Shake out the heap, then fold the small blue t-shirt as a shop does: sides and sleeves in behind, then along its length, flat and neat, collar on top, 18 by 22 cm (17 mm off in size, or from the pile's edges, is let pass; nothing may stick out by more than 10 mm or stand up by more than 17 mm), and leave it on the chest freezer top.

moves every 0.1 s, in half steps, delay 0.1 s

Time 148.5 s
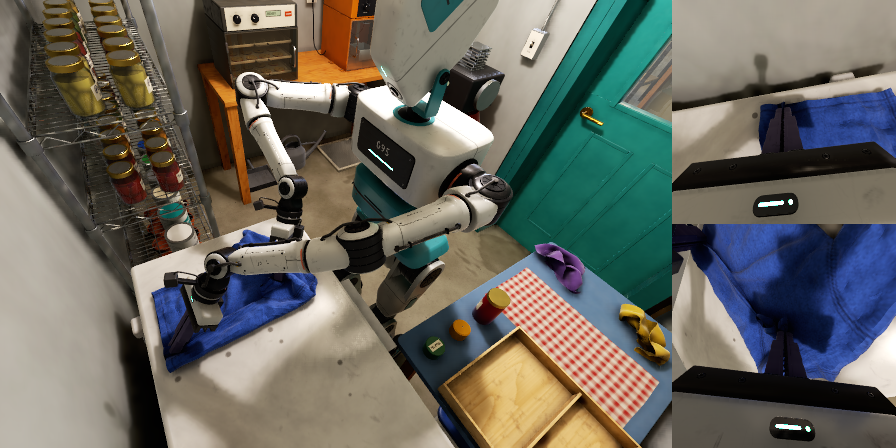C547 R476695372489587451520550584003e450603462 L421695319453579460446511584003e523616342

hold
hold
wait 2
R501498502 L500498500
R502488508502498499500 L504488505501500502503
R505474515506496498505 L509472510503500501506
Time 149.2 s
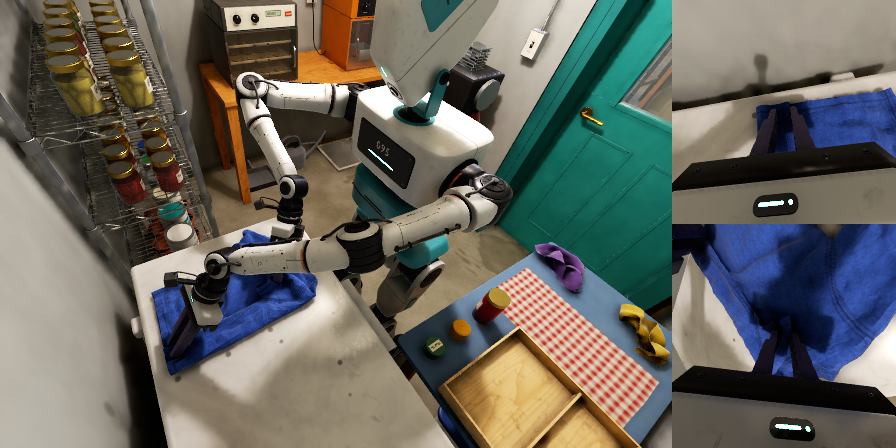C547 R477694372489587452520550584024e450603463 L421695320453579460446510584023e523616342

R508458525510492497500 L517456515506500498500
R508450531512488498509 L523444520508500498510
R498448526515486500500 L528440521510500497500
R489450518516484499504e512448511 L533442517513500494504e526446471
R483454512516482499500e511458509 L538444509514500491500
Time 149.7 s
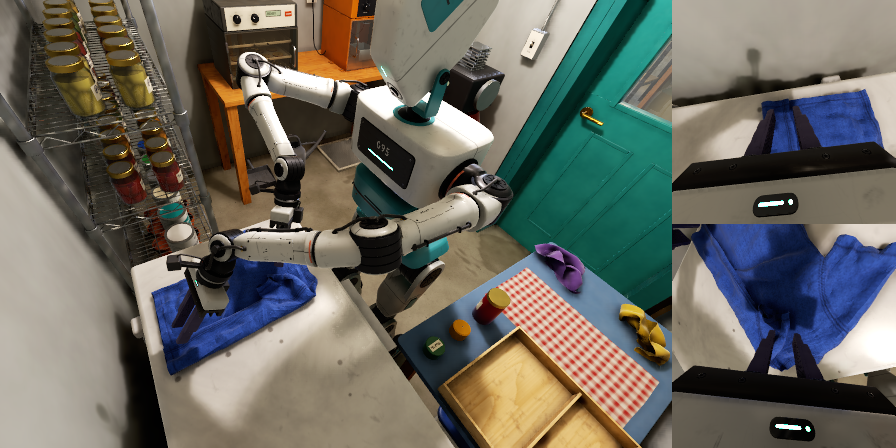C547 R477682379494591460512541591037e451592467 L427681324454581465446506584037e527605334

R482458508516480499503e507472508 L544448501515500489503
R482462508515478500500e506484505 L549452495517500488500
R481464506515478500503 L551456490519500488503
R478468503513476500500 L554460485519502488500
R477474501511476501503 L555462481519502486503
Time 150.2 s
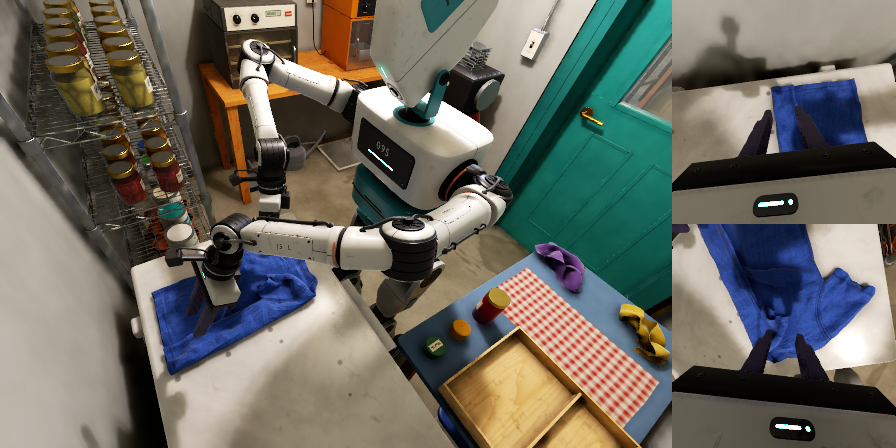C547 R472671381501596473494527596043e453584469 L439668324462590479447497585043e537594325

R475478500511476503500 L556466478520500483500
R474480498511474503503 L557470474520500483500
R473484494511474501500 L558474471520502483500
R472488492511476501500 L557476469520502485503
R474492491507480502500 L547482475517500486500e519494488
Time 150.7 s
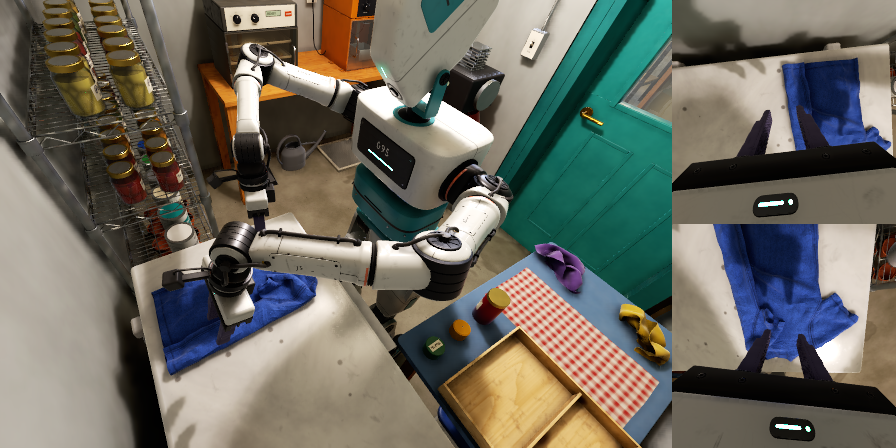C547 R465665380505598483471518594049e454585465 L455659317475597497447489584050e546592316

R481496493505486503500 L532488481512500490500
R491498497503492501500 L516494491
L505500496501500497500
hold
hold
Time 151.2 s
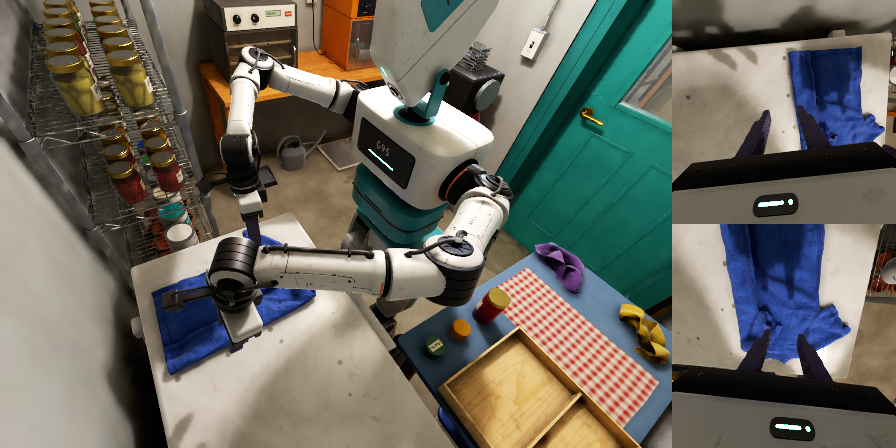C547 R461664379506599487462514591049e454586462 L461657313481598504447486583049e550591314

R505508496503506501500
R513518494505512503494
R524528488508516504500
R529538487509520503490
R529544487511520503500
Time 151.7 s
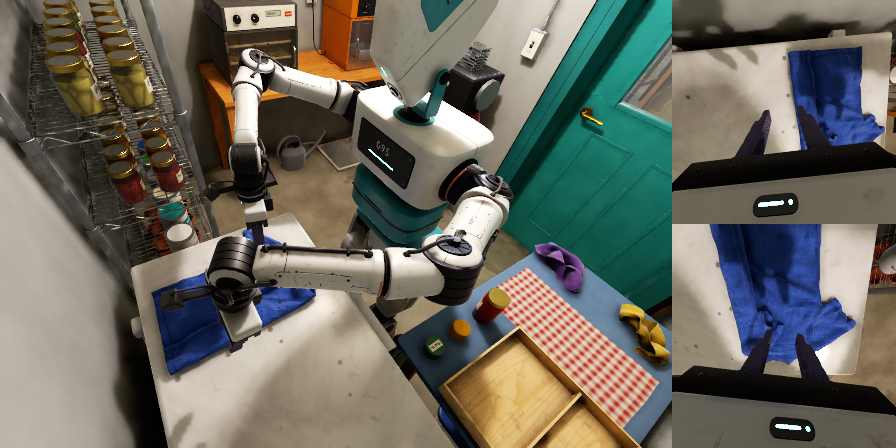C547 R465669377503600491470509595039e455586457 L461657314481598504447486583049e549591314

R527546487511518501500e515506453
R522548489509516501500
R518548490505514503497
R513552494503508501500
R508554498503504501500
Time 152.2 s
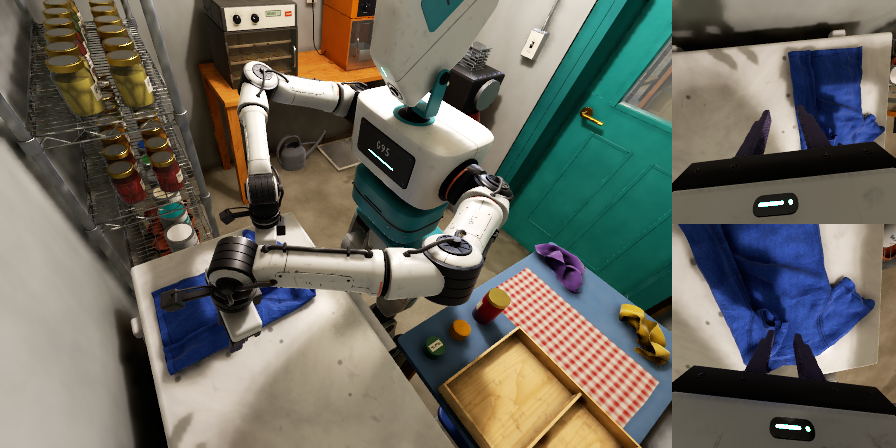C547 R471682374500600499485501599036e459589445 L461657314481598504447486583049e549591314

R504556499
R502554499500502500500
R500544500
R500530500
R500516500
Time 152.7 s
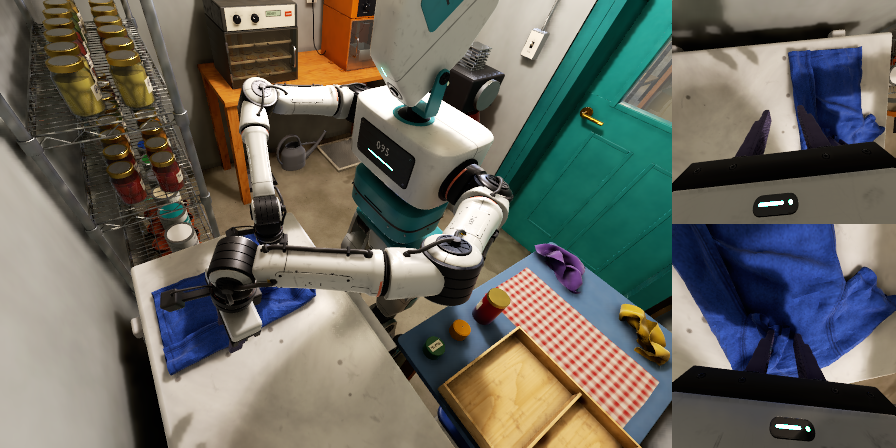C547 R472696374500600500487500599036e459596441 L461657314481598504447486583049e549591314

hold
hold
R500500500500500500492
hold
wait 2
R500500500500500500492
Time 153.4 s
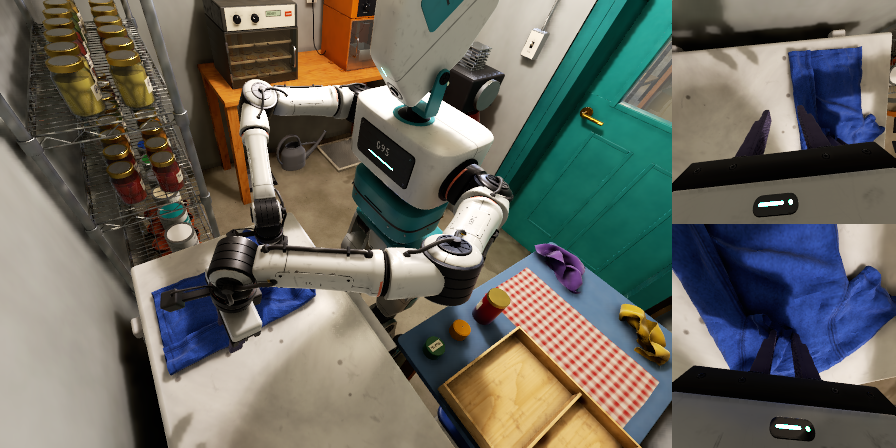C547 R472697374500600500487500599028e459598440 L461657314481598504447486583049e549591314

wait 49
R500500500500500500490
R500500500500500500490
R500500500500500500490
hold
hold
hold
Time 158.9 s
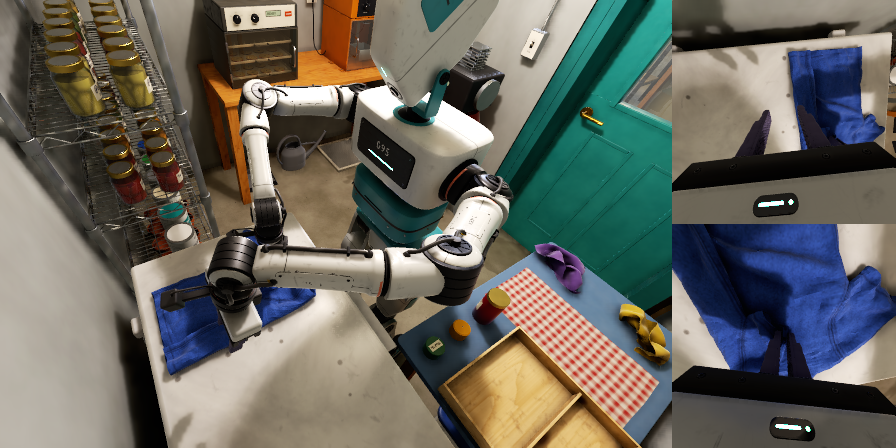C547 R472697374500600500487500599010e459598440 L461657314481598504447486583049e549591314

R500500500500500500495
R500500500500500500495
hold
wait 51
R501496504496504499500
R501492508491510499500
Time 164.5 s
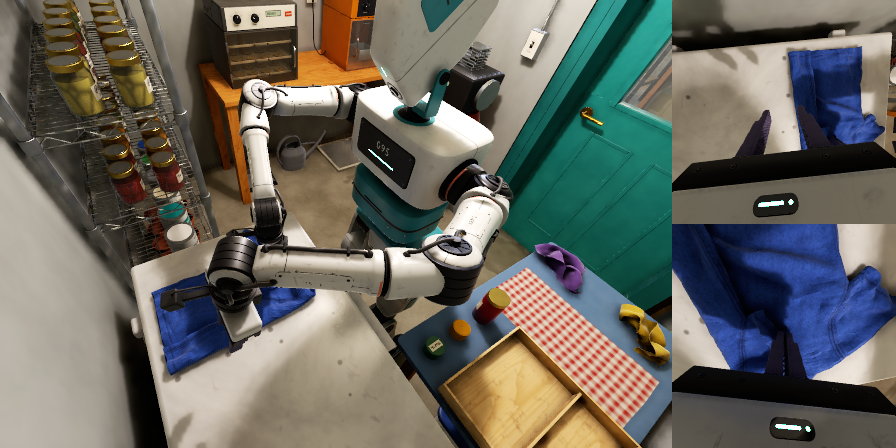C547 R472697374500600500487500599003e459598440 L461657314481598504447486583049e549591314

R501490510487516500500
R502488512484522501500
R504490513481524500500e490474541
R506492513481524500500
R508496512483524499500
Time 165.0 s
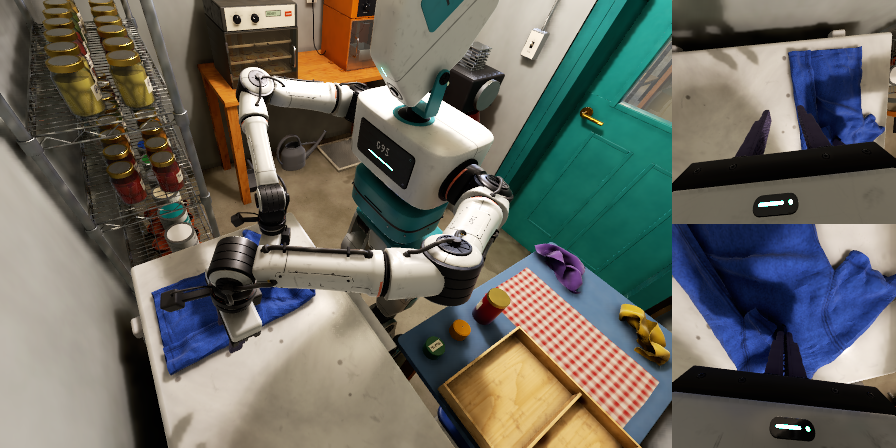C547 R473694376499599487503513599003e455593449 L461657314481598504447486583049e549592314

R507498510484524501500
R506500511482522502500
R507502510482522502500
R507502510482524502500
R507502508482524504500
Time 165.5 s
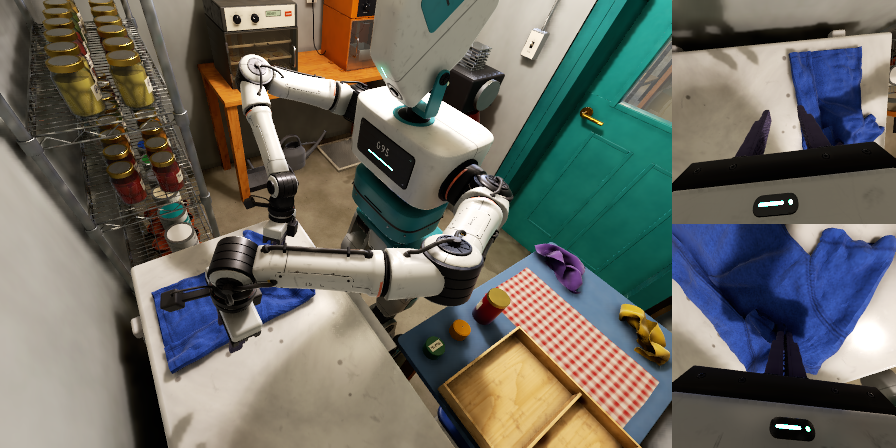C547 R475694379493595471524530592003e454589457 L461657314481598504447486583049e549592314

R509502510482524504500
R507502508484524503500
R506502506486518502500
R504502505488514502500
hold
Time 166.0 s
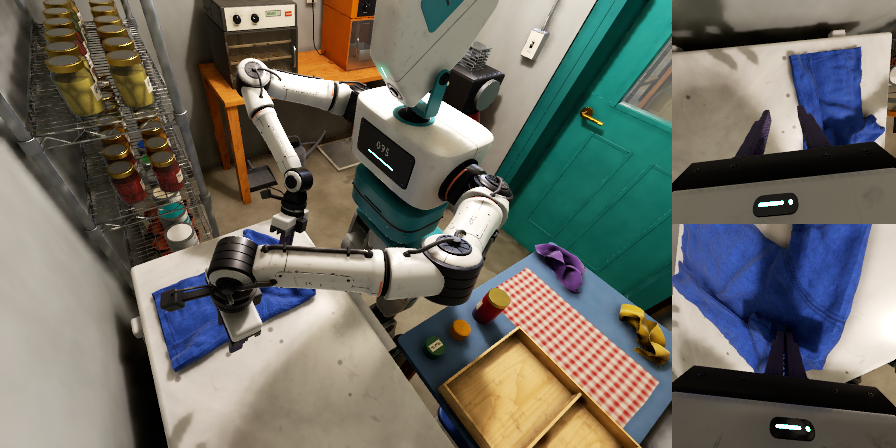C547 R477694382483589459541544580003e451594462 L461657314481598504447486583049e549592314

hold
hold
hold
hold
R499504498493500504500
R501506497488500508517e495520504
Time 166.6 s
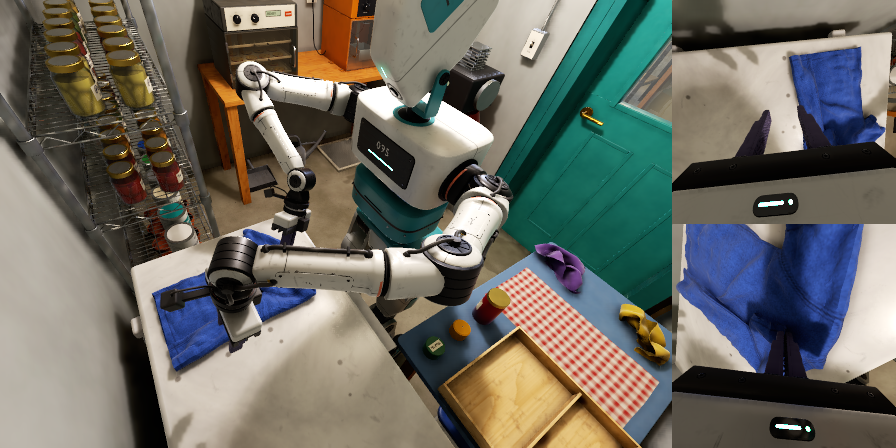C547 R477695382481588456543548577003e451596463 L461657314481598504447486583049e549592314

R504504499491500505500
hold
hold
hold
hold
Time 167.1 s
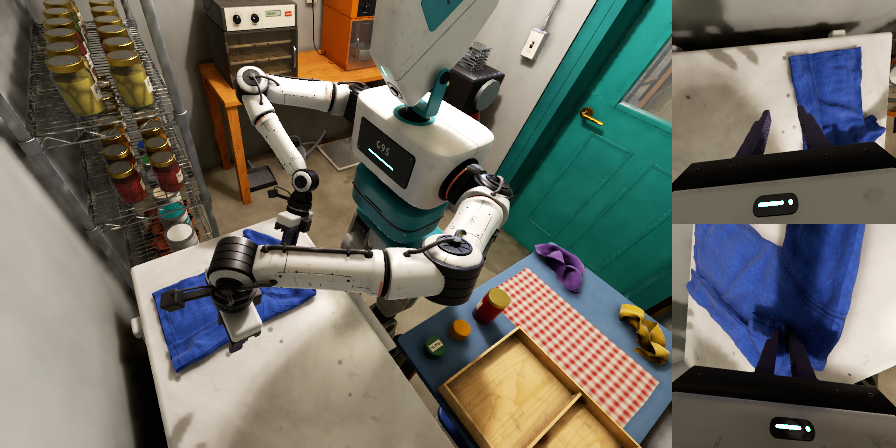C547 R477695382479585451542553574020e450599464 L461657314481598504447486583049e549591314

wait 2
R500498500
R504486507502498499503 L501500504
R509472516503496497507 L502500508
R514454523507490496500 L505500517501500497500
R508442527513484496507 L510500524503500497500
R497438522517480495500 L515500529503500497500
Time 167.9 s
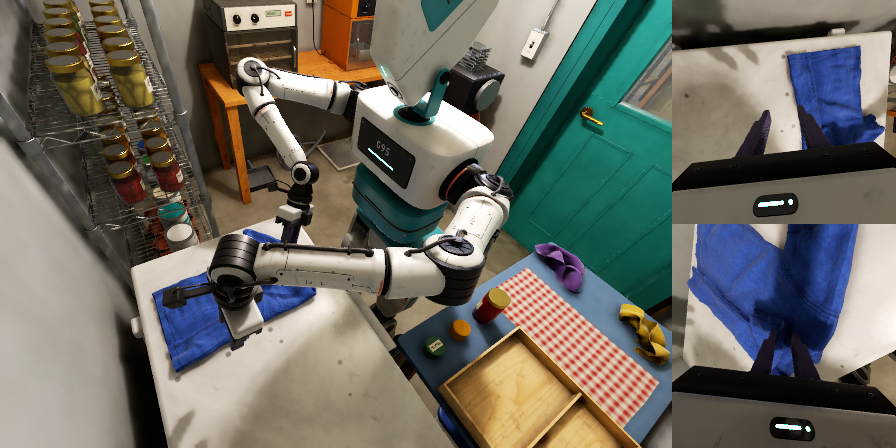C547 R479689385482587453540550577027e451593467 L462657315481598504447486583049e549591314

R485438517517476495504 L522500531505500496500
R475442514514474498500e518454545 L523500533505498496500
R471450515514472498504 L523500533506496498500
R467458517514470498500 L525500532508496498500
R463462516513470500503 L525500532508496498500
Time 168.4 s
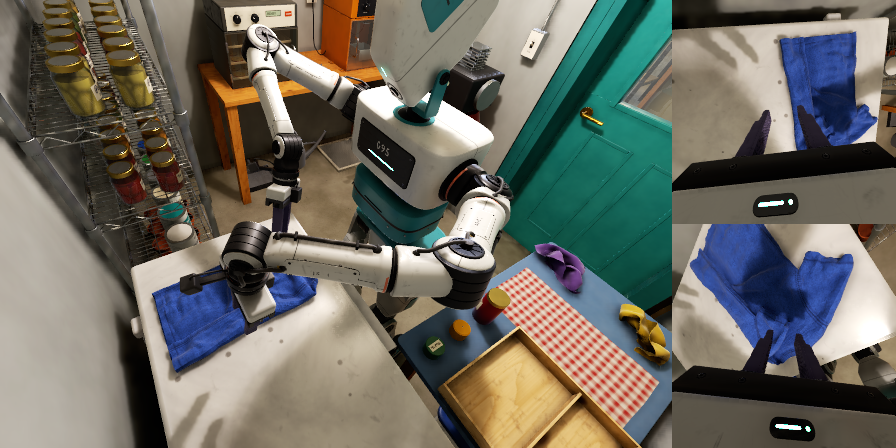C547 R474673390494593463522537590040e456577478 L467657324484598508445484582049e553590312

R461468517511470501500 L525500532506496498500
R457472516511470501503 L525500532506494498500e518492492
R454478513509470503500 L525500532508494498500e518494492
R453482511509468503503 L525500532508494499500e518494492
R449486510509468503500 L524500530508494499500
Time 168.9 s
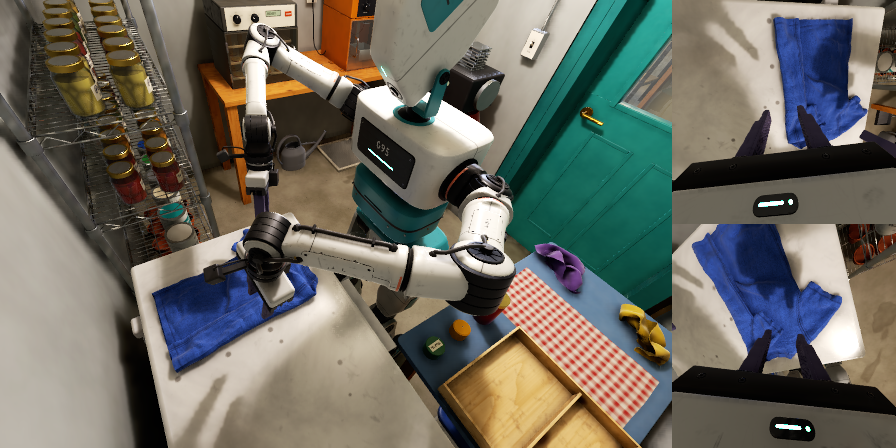C547 R463665394503596472495528596046e455579484 L474657333485598513441480578049e558589310

R450488507508470504500 L524500530508496499500
R458494505505476503500 L521500525506496498500
R469498501505484503500 L514500517504496499500
R482500502503492503500 L507500510
hold
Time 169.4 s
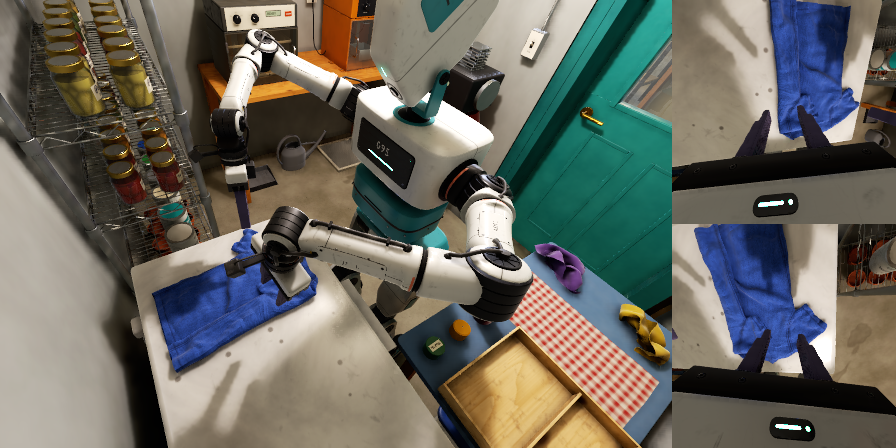C547 R451662395507598480472521594049e454582483 L479657340484597518437476574049e563589308

hold
R500500500500500500500
hold
hold
R486500490499498504500
R470502478499494511497 L500500500501502502500
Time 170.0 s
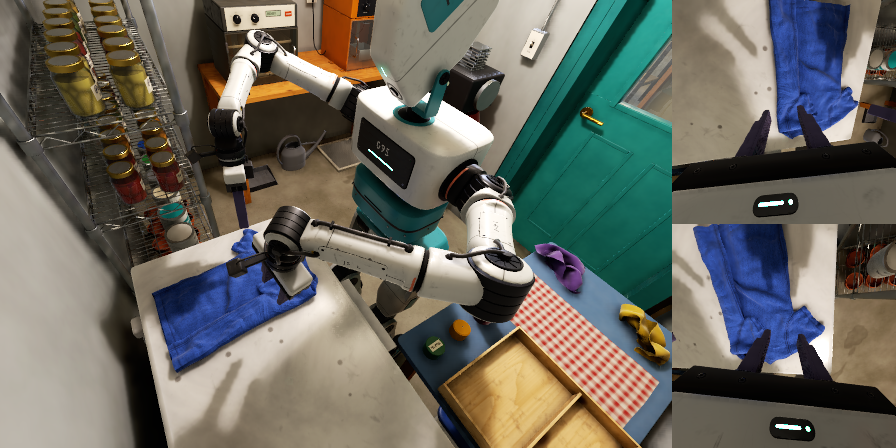C547 R450662395506598480470521593049e454582482 L480657340484597518437476574049e563589308

R456504466500492519500e502492466 L498502501
R443506459497492524500e502492460 L499502503503502501500
R436510457498490526500e501498458 L500502506501504504500
R436514455498488526495e501502456 L499502509501506504500
R435518454498490526500 L497504511501508504500
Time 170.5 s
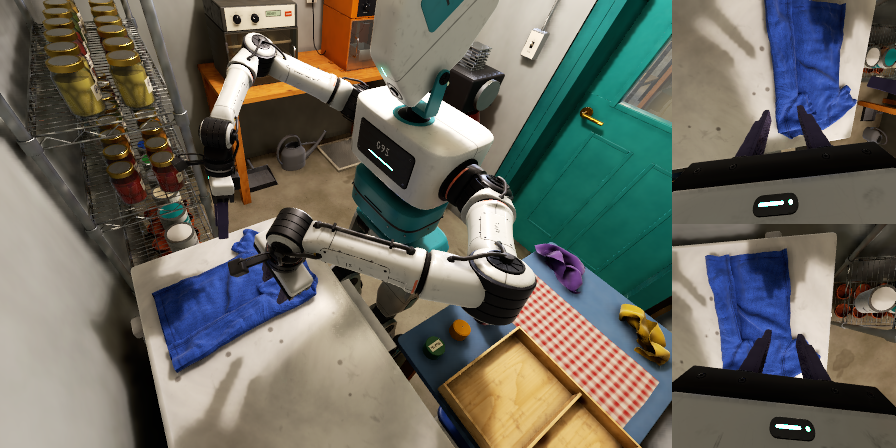C547 R436664385489597479459515590041e454582473 L480657341482596520439474575049e564590307

R435522454498490526500 L496506514499508504500
R436528455497490524500 L497506516499510504500
R436530455497490524496 L496506520500512506497
R438536457498492521500 L493508523498514507500
R441540458498492520500 L493508525497514505500
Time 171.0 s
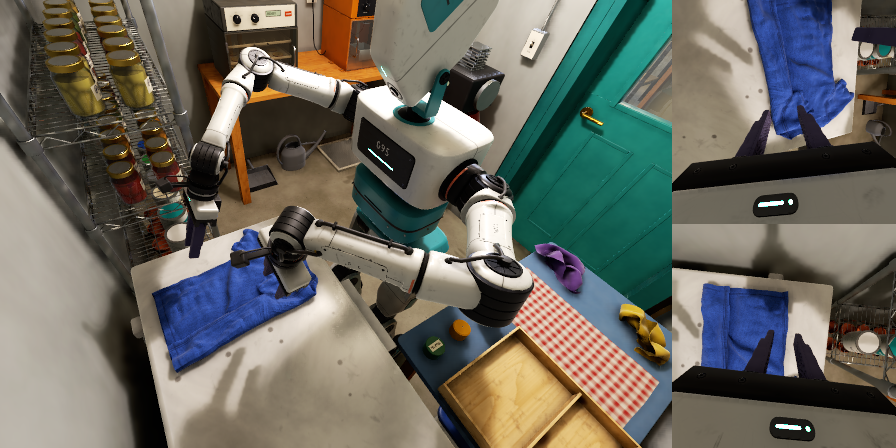C547 R419671373470592475448506585037e454586461 L479659346480596521448471581049e563591307

R442544462497492518500 L493508530495516506500
R445550465499494515500 L491510532496518508500
R449554466 L491512538496520508500
R452558469499498504500 L490512541494522508496e480498510
R461562475 L485512547492522509500e475496514
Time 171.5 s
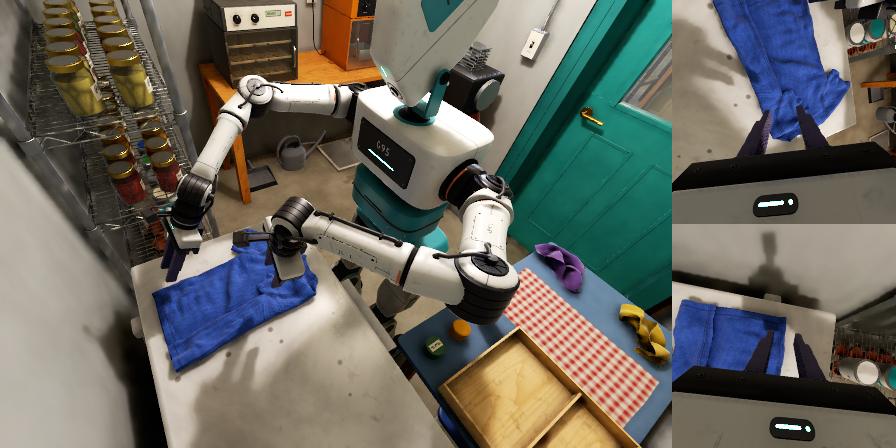C547 R404684362461588473443500582037e455598448 L476662355478595521465472589043e560592308

R471562482499500503500 L484512549492522509500e470496518
R482552489 L486510542494518506500
R489536493 L490508528495514506500
R494518495 L495504516499508503500
hold
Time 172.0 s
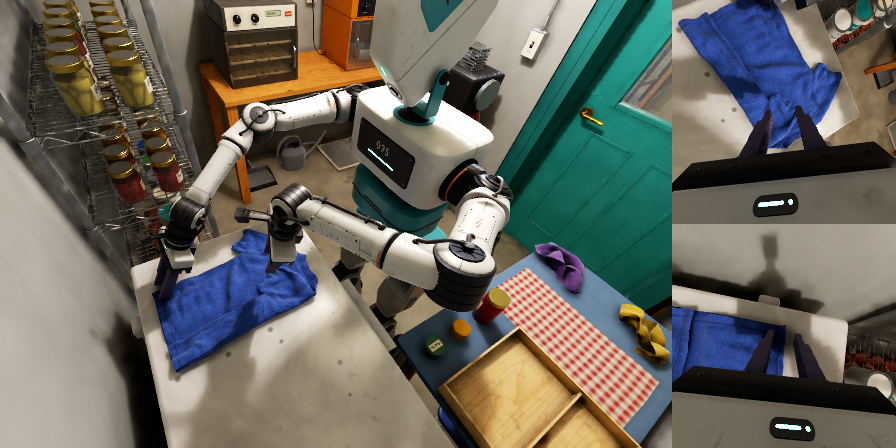C547 R398697359460588473443500582037e458612440 L473664365475595519482476595042e553591312

hold
hold
hold
R501502502500500500491
hold
hold
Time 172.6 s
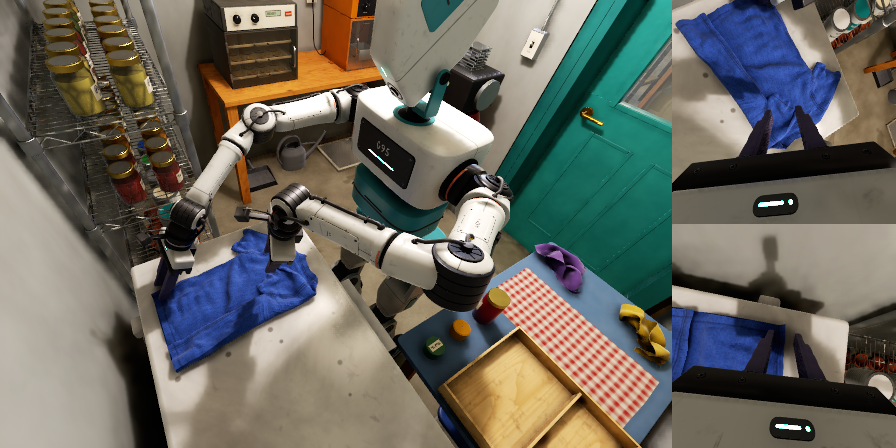C547 R398697359460587472443500582037e458613440 L473664365475595519482476595042e552592312

hold
hold
hold
R498502501500500500493
hold
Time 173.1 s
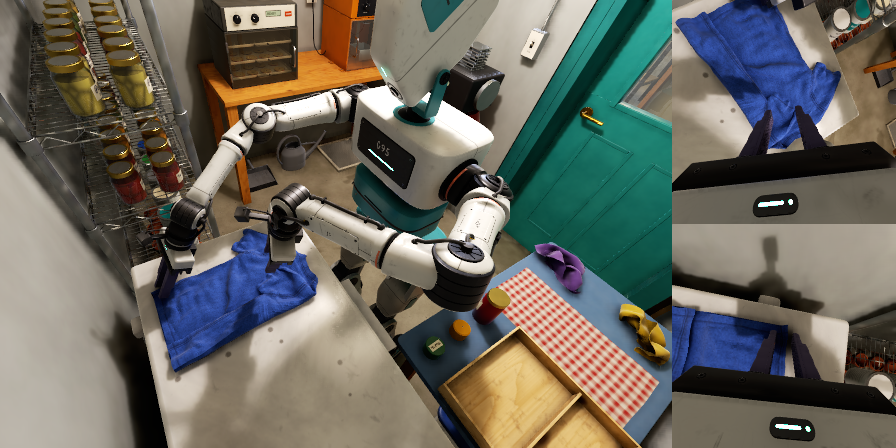C547 R398697359460587472443500582022e458613440 L473664365475595519482476595042e552592312

R500502500500500500497
R500502500500500500490
hold
R498502501502500499494
R500502500502500499494
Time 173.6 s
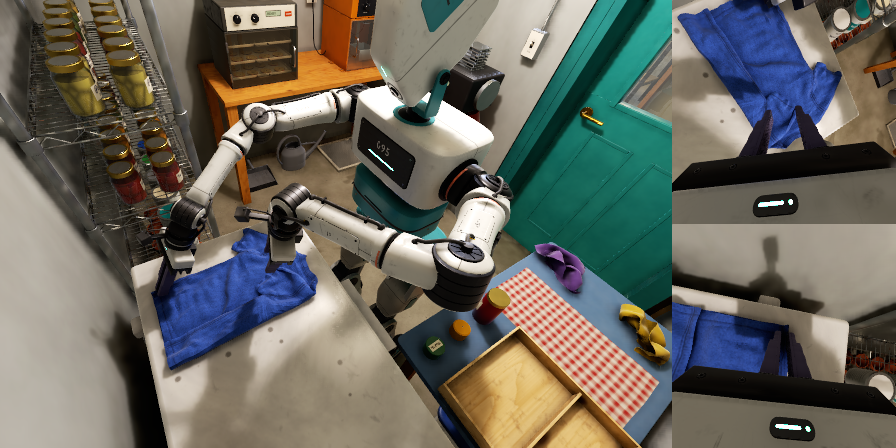C547 R398697359460587472443500582004e457613440 L473664365475595519482476595042e552592312

hold
R500502500
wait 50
R500500500497500499500 L495504512499504503500
R500500500495500497500 L489506526495508506497
R499498498492500494500 L482510543492512509500
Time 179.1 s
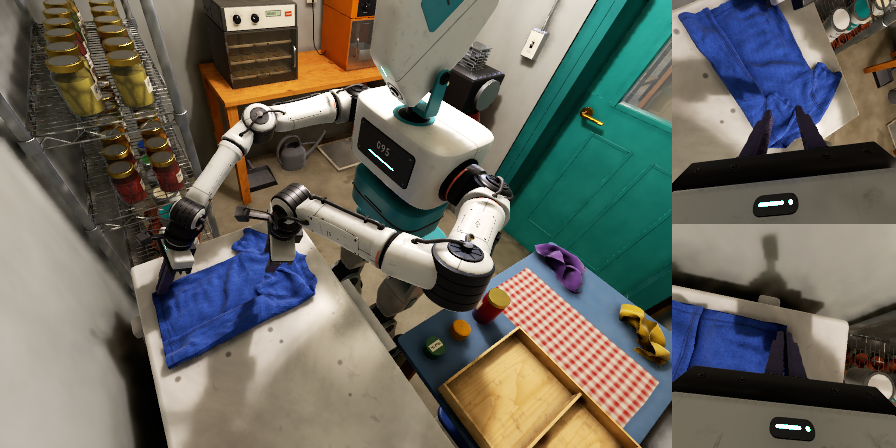C547 R398697359461588472443500582003e457613440 L472665366475595519483476596042e552592313

R499496498489500493500 L477514553491516511500
R500496500488500495500 L476518558492516513500
R500496500490500495500 L477520560492516513500e465496530
R498494501490500495500 L479522559492518513500e463496535
R500496500490500495500 L478522557492516513500
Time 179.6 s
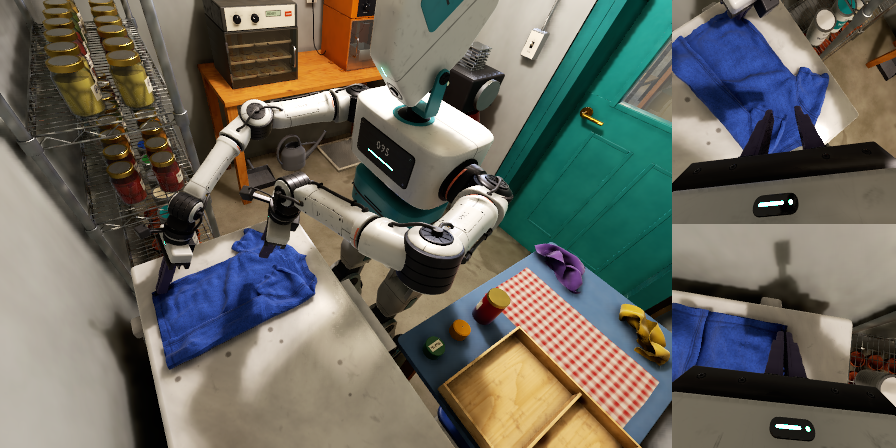C547 R398697359465587464443511582003e455613445 L467669380468593516499483599039e543591320

R500496500490500495500 L478524555493516513500
R499496498490500495500 L478526557493516513497
R500498500492500496500 L480528555493516511500
R500500500492502496500 L480528555493516511500
R500500500492502496500 L480530555495516512500e470510539
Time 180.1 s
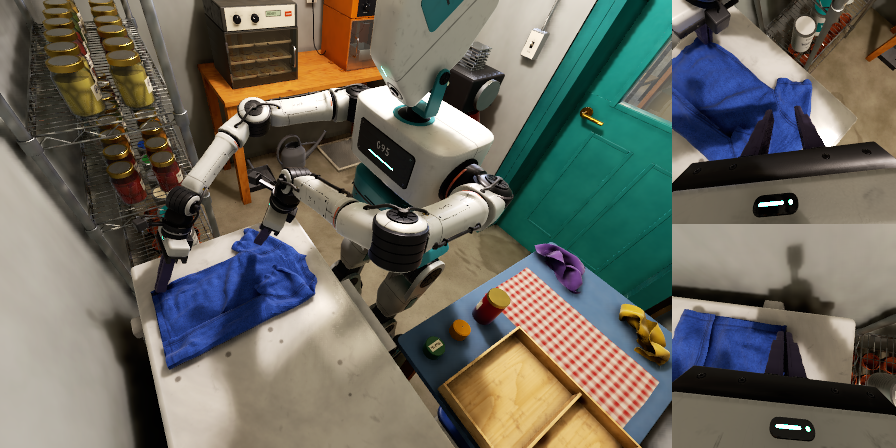C547 R398696359469585457444520580003e453614450 L461676396460590514516491598039e532594329

R500500500492500496500 L481532554495516512500e472514538
R500498500492500496500 L483534552495516510500e474524536
R500498500493500498500 L484536549497514509500e475526535
R500500500496500499500 L487532538499512509500
R500502500497500499500 L489522526498510507500
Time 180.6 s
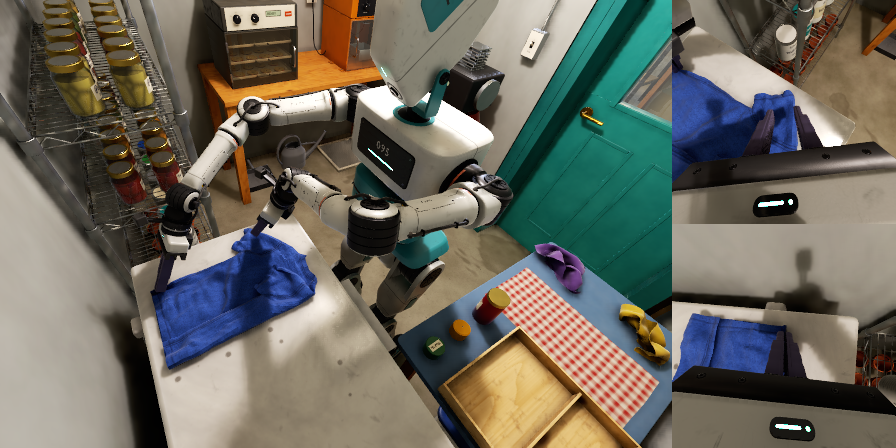C547 R398695359471582451446528579003e452615453 L455685410454587517531498595036e525599340

L496512514
hold
hold
hold
hold
L496506501
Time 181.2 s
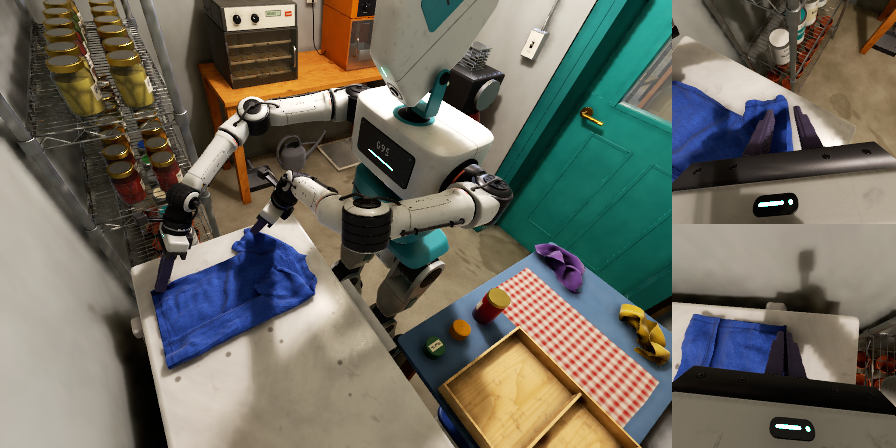C547 R398695359472582450446529579003e452615454 L454688414452586518535500594036e523601343

L492512502
L490522503
L487528506
L485528507
L487528504
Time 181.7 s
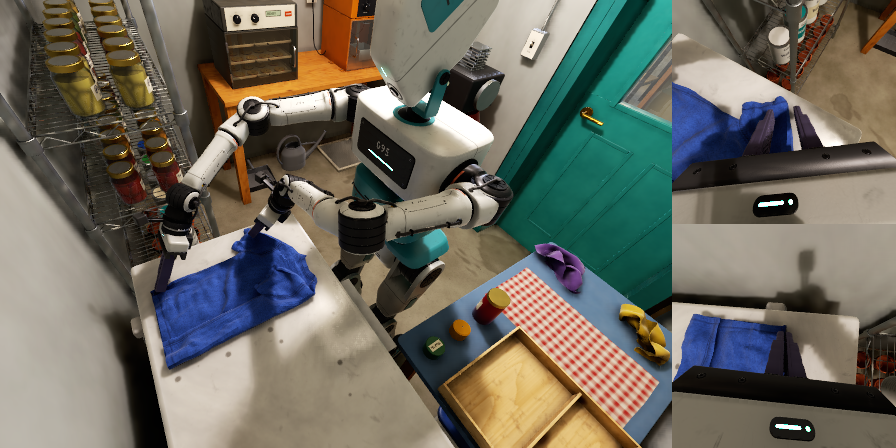C547 R398695359472582450446529579003e452615454 L451693415452586518535500594036e522605344

L489522504
L493516504
L496508501
hold
hold
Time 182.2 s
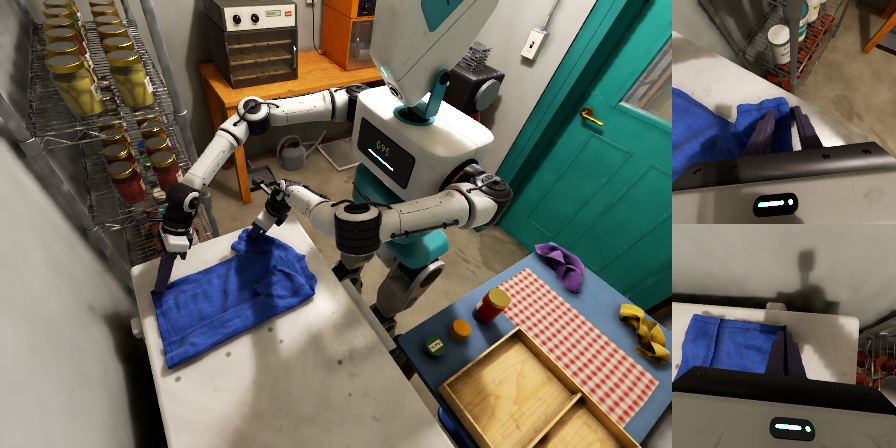C547 R398695359472582450446529579003e452615454 L449697416452586518535500594036e520609347

L500502500500500500492
hold
hold
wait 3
L500502500500500500490
L500502500500500500490
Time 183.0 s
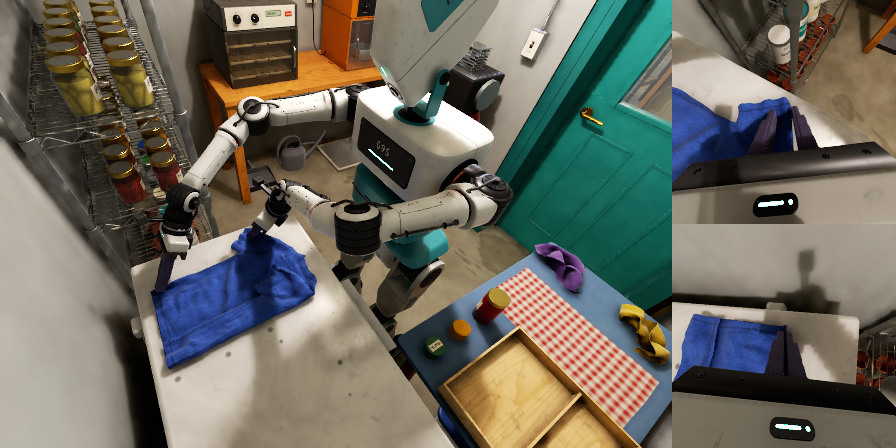C547 R398695359472582450446529579003e452615454 L449697416452586518535500594029e520609347

hold
hold
L500502500502500499493
hold
hold
hold
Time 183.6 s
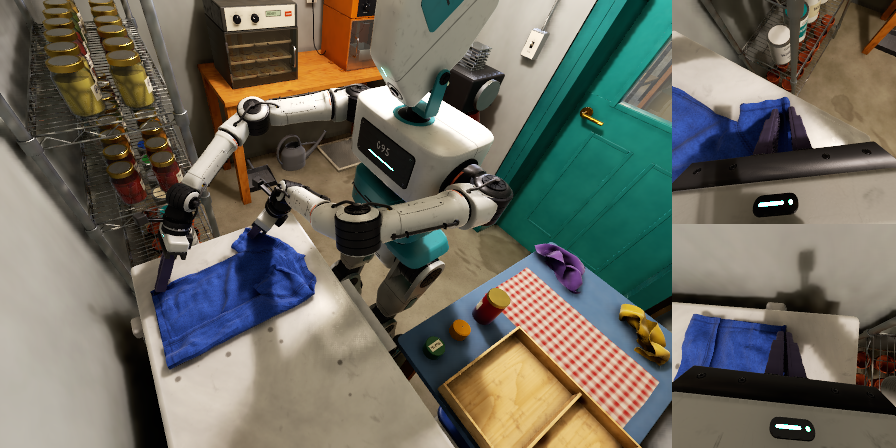C547 R398695359472582450446529579003e452615454 L449697415452586518535500594012e521609346

L501502502
hold
L501502502500500500494
L501502502500500500494
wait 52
R502496499 L500492500499498498500
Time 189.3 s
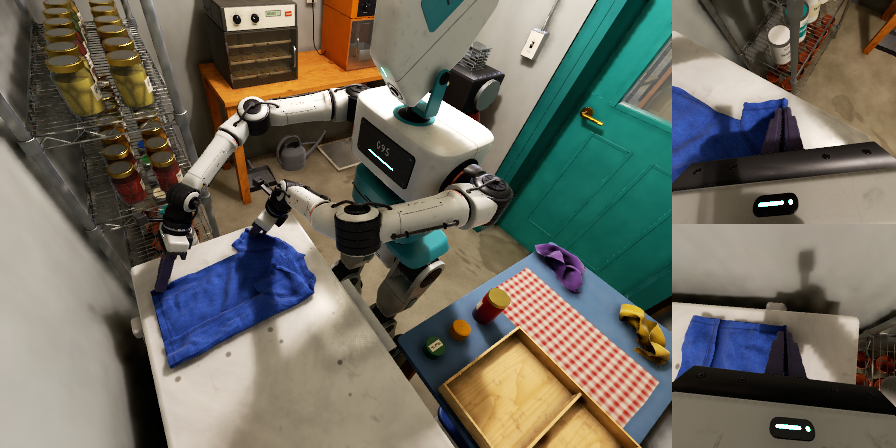C547 R398695359472582450446529579003e452615454 L449697416451586518535500594004e521609347

R502492499 L502480499501496496500e501478502
R501488497 L503464497503494495500
R501486497 L506456492503490495500
R505484494 L508452487505486494500
R505484494 L512454486504482492500
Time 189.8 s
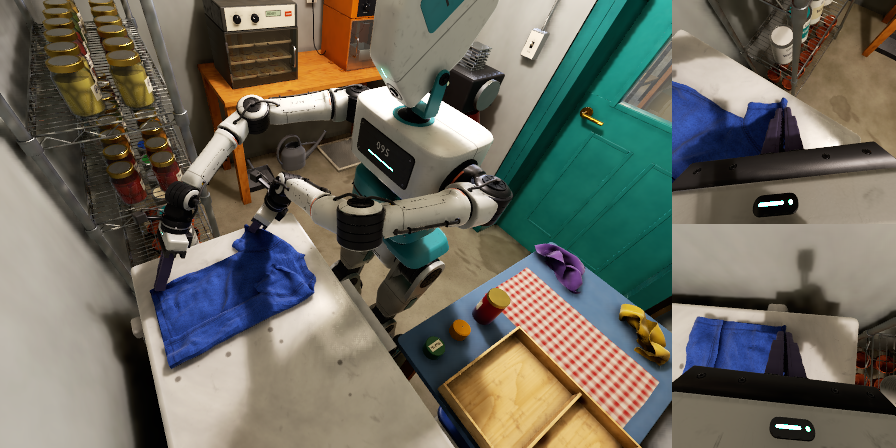C547 R398693358472582450446529579003e452614454 L450691415453587516530498595003e521604346

R506486492 L515456481506478492500
R507486489501500502500e503482489 L517460476506476492500e507488487
R508488487504500505500 L518466471508474491500e513474481
R508488485506500506500 L521470468510470493500e515470481
R508492487506500506500 L523474466508468493500e518472477
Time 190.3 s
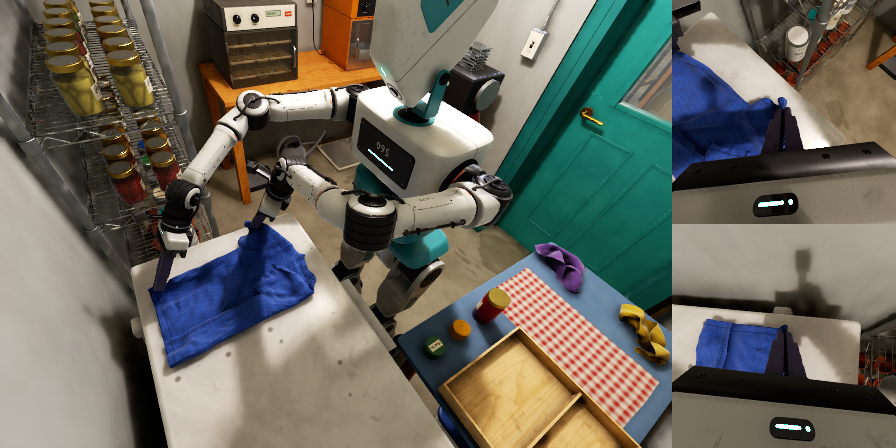C547 R400689356470582451445527579003e452610452 L454679409457589512509491599003e524597341

R508492485506502506500 L525478465508470493500
R510492484504502507500 L524480463510470493500
R510494484504500507500 L526482462510468493500
R510496484504500507500 L524486463508468493500
R510496484504500507500 L524490463508468493500
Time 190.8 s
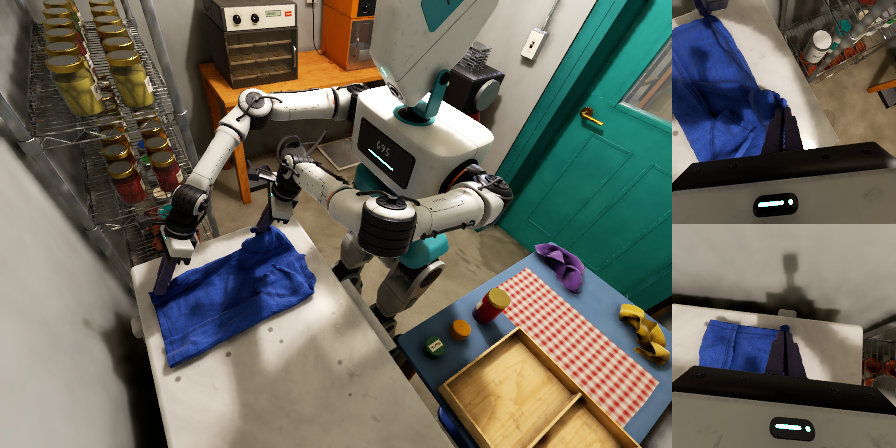C547 R402687351465582456444519581003e455606446 L461673399459591508479482596003e530592334

R512498484504500507500 L526494462509468495500
R512500484504500507500 L525496461509468495500
R512500484504502507500 L525500461510468497500e525492473
R510500484504502507500 L527502460510468497500
R509500482504500507500 L528504462510468497500
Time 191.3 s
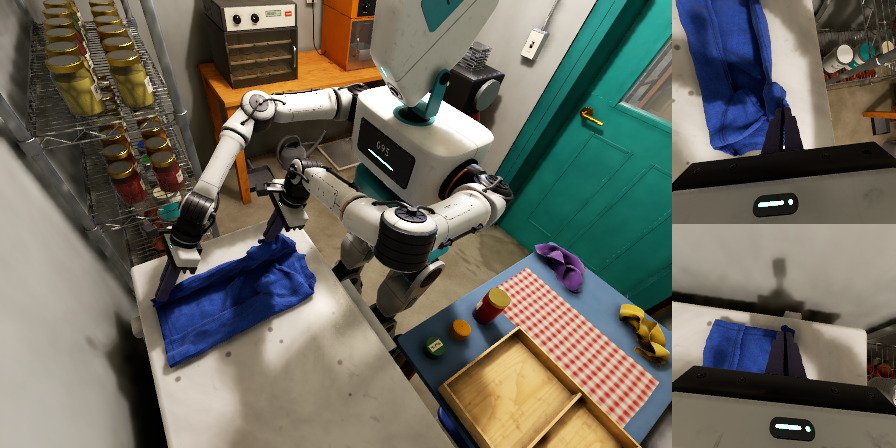C547 R405687347459582459444512582003e457605441 L468671389461592504450475583003e536590326

R509502482506500506500 L526506462512468498500
R510504484506500506500 L524508463512468498500
R510502484504500507500 L524510463510468499500
R508504487506500506500 L525514465508468499500
R510508486506500506500 L523518466511468501500e526508477
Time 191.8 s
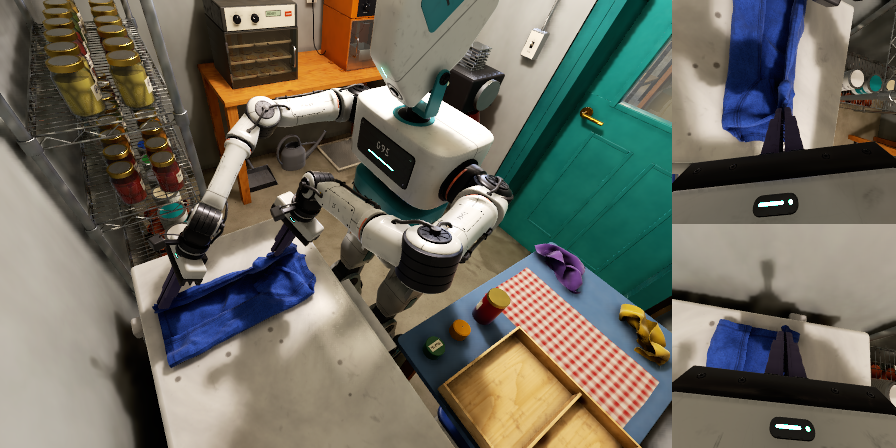C547 R408687343454581463443505582003e461605434 L475673378462592502427469561003e544592318

R510510486506500506500e514518479 L523524467511468501500e526514475
R508510487506500506500e513522481 L520528471511468503500e522518478
R507510489506500506500e513520481 L517534476511468503500
R504512492504500507500e513512481 L514536479509468503500
R504514492504500505500 L514542483510470505500
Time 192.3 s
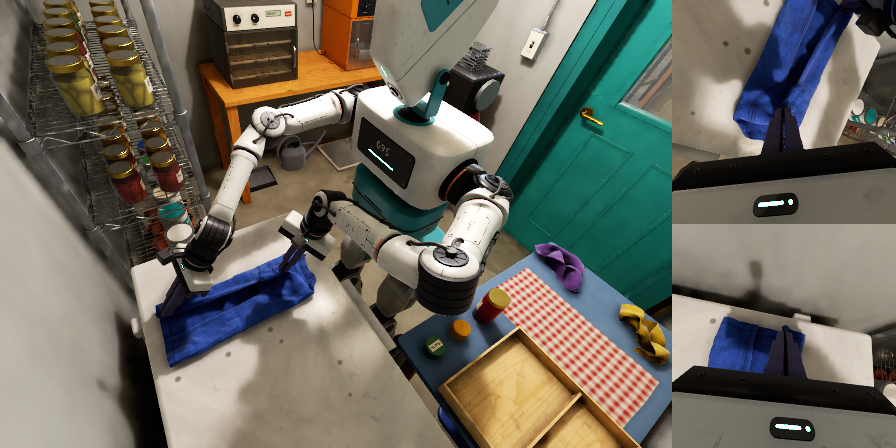C547 R410689339449580468443496582003e465609428 L481680370460591499413462533003e550596312

R503514495504500505500 L511542488510474505500
R503512495 L508538493509480503500
R501510497501500504500 L503526495506486505500
L502514499503492503500
hold
